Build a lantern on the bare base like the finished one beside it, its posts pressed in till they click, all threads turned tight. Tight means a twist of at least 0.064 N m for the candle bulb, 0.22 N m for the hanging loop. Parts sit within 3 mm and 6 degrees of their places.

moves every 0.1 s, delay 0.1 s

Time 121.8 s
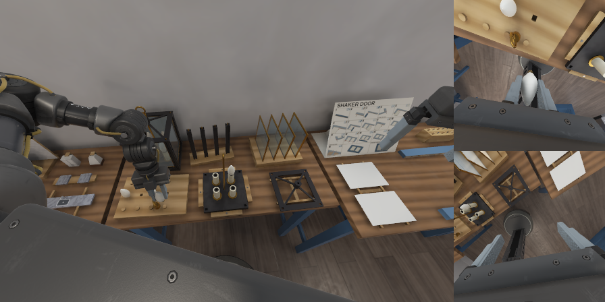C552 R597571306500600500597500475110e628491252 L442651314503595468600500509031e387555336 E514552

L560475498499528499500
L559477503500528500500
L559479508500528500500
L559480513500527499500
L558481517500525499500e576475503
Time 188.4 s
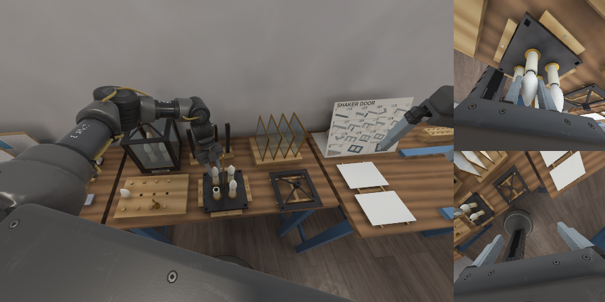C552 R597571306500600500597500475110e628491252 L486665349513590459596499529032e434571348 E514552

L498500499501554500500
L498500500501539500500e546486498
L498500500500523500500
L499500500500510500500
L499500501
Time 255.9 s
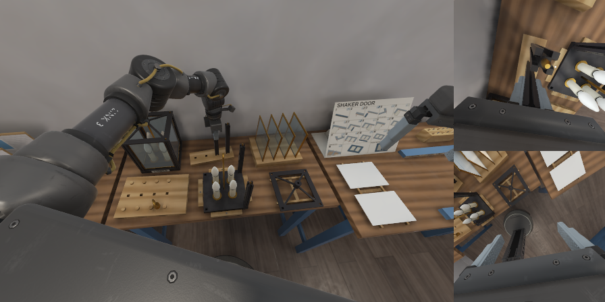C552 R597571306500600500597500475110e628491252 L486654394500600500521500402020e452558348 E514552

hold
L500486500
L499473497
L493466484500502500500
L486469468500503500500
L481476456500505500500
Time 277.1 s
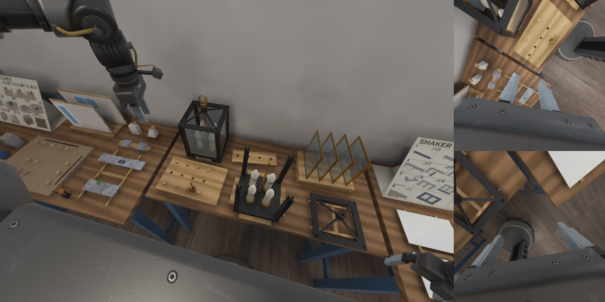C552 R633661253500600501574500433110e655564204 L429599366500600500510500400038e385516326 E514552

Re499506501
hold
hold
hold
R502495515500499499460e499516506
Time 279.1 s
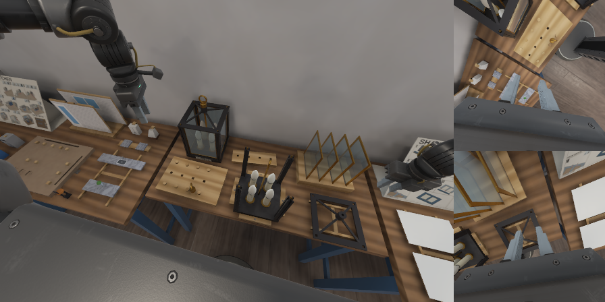C552 R640639322505599512593500463028e651561254 L429599366500600500510500400038e385516326 E514552

R507479565504491498500e476477549
R507481564504492498500e472486548
R506486561504493499500
R504497551503495499500
R503507539502496499500
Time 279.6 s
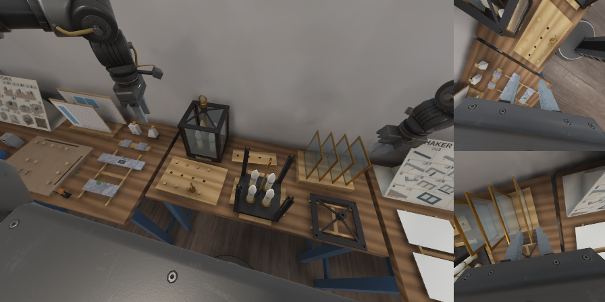C552 R644630357505598520597500478028e634550285 L429599366500600500510500400038e385516326 E514552

R502517521
R501521507
R500516499
hold
hold
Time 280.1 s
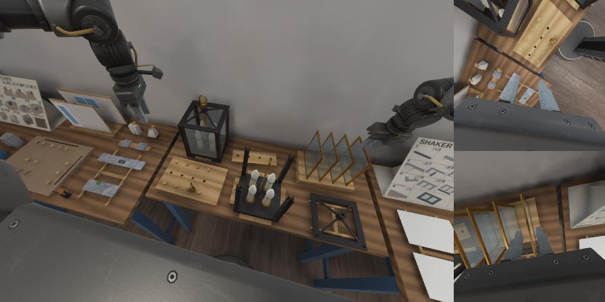C552 R645637363505598520598499480028e627555291 L429599366500600500510500400038e385516326 E514552

hold
hold
hold
R499512500
R499523500500500501500
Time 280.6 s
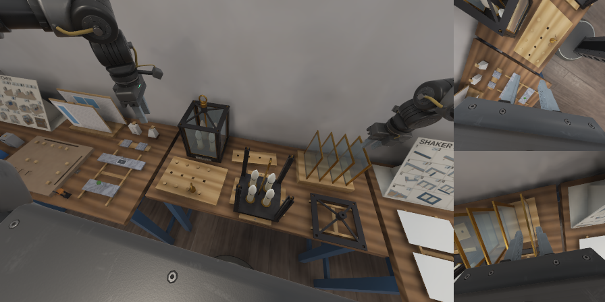C552 R645638363505598520598499479028e628556291 L429599366500600500510500400038e385516326 E514552

R499528500
R500526500
R499519500
R499510500
R500503500
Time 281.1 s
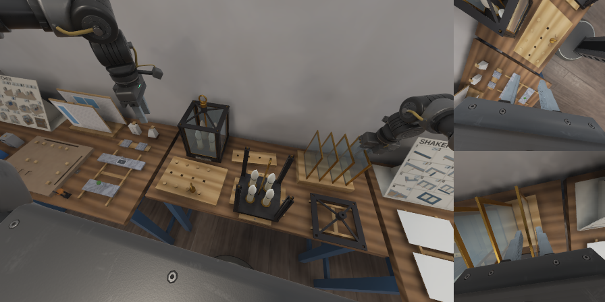C552 R644649363504598520598500480028e625563293 L429599366500600500510500400038e385516326 E514552

hold
hold
R500500500500500500472
hold
hold
hold
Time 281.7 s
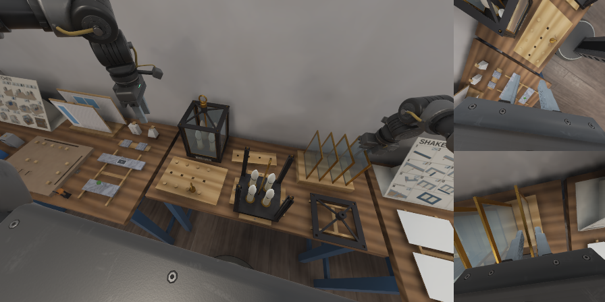C552 R644650363504598520598500479009e625563293 L429599366500600500510500400038e385516326 E514552

hold
hold
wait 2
R500490500
R500479500
R500465500
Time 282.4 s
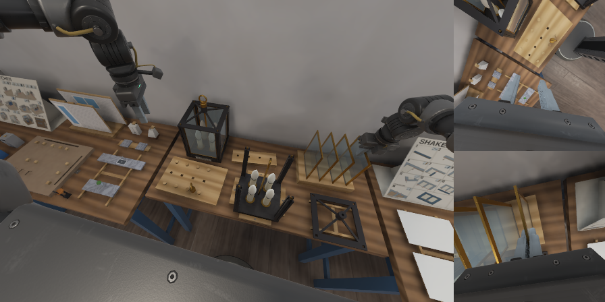C552 R644649363504598520598500479004e625562293 L429599366500600500510500400038e385516326 E514552

R499455497
R498445491e515464486 Le500499500
R498440483e521456477
R497438476e521450473
R493440472e518450470
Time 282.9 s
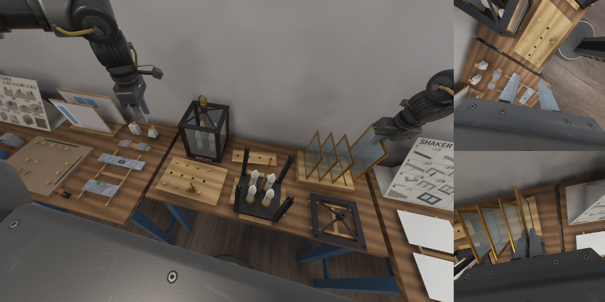C552 R644625360504598520598500479004e632546286 L429599366500600500510500400038e385516326 E514552

R484443471e513451471
R474449469e509455470
R463455469e504458473
R455461470500498500500e500462477
R448468470500493500500e499470482
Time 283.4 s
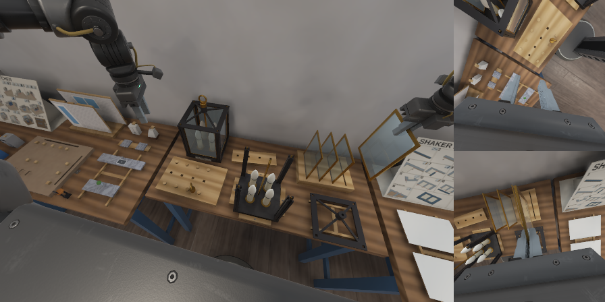C552 R632596344504598521598500480004e638519269 L429599366500600500510500400038e385516326 E514552

R445474472500487500500e496473485
R442479474500480501500e493475489
R439483476500474501500e492479494
R437487478500470501500e491484500
R435491479500467500500e489487506
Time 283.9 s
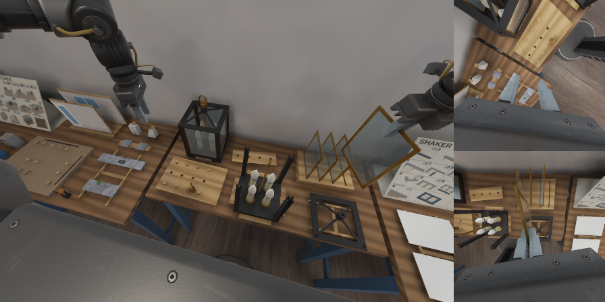C552 R602585330498598522599500512004e635508264 L429599366500600500510500400038e385516326 E514552

R433494480500465501500e486489511
R433496481500464501500e484494517
R433499482501463501500e481496522
R432501483501464501500e476495526
R433501484500466501500e471493529
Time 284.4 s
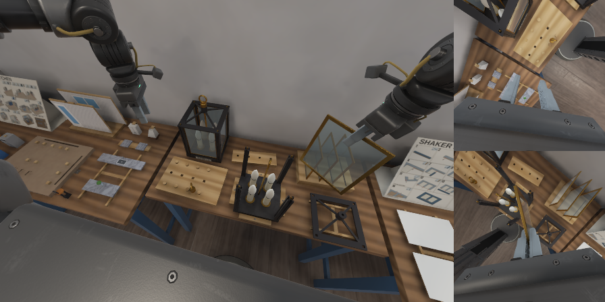C552 R569583321485597517574499568004e626504273 L429599366500600500510500400038e385516326 E514552

R434501484500468501500e466493530
R437501484500472501500e464493529
R443502486500477501500e464495527
R454507490500483501500e468499524
R468512494500488501500e476505520
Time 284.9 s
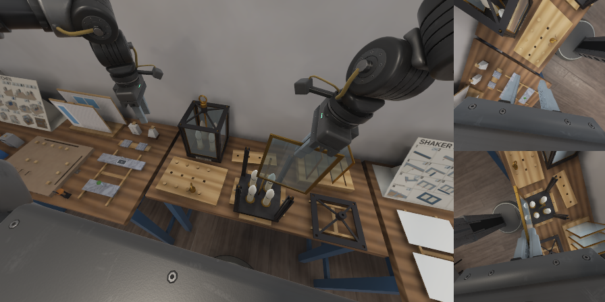C552 R537584313478597508532500595004e608501288 L429599366500600500510500400038e385516326 E514552

R483515497500493501500e487509515
R495516499e495511511
R500512499e499507506
R501506499e500503502
hold
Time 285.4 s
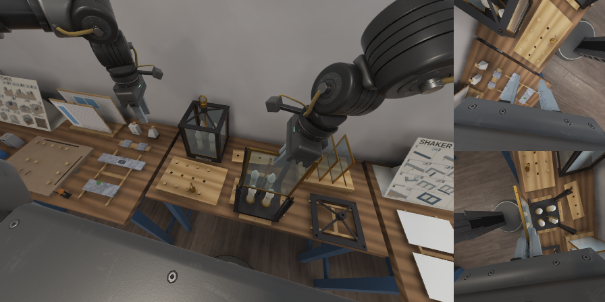C552 R531592312476597506524500597004e604505293 L429599366500600500510500400038e385516326 E514552

hold
hold
R500499500
hold
R501500500
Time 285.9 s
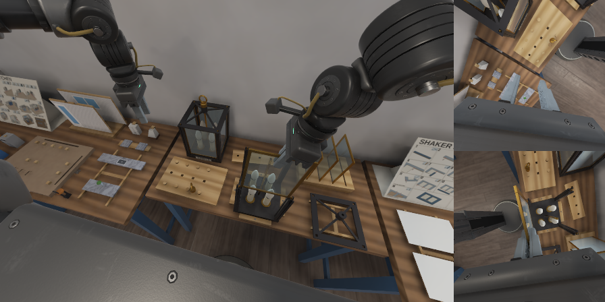C552 R531592313476597506524500597004e605505293 L429599366500600500510500400038e385516326 E514552

R500501501
R500503501499500500500
R500504500
R501504500
R502502499
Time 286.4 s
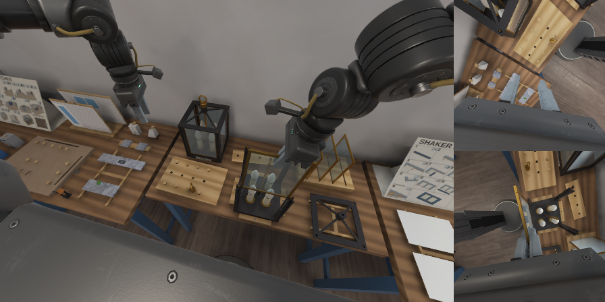C552 R531594313476597505524501597004e605506294 L429599366500600500510500400038e385516326 E514552

R501500499500500499500
R497501500500500498500
R495501500499500497500
hold
hold
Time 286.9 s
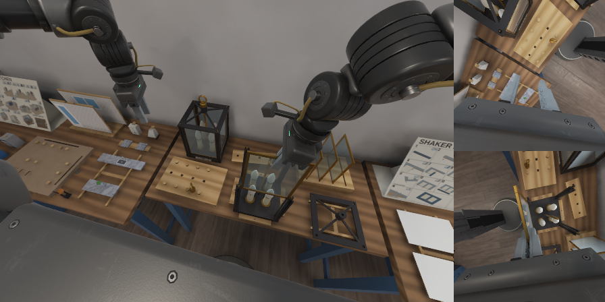C552 R530595313479598504524501597004e602506295 L429599366500600500510500400038e385516326 E514552

hold
hold
hold
hold
R499519500
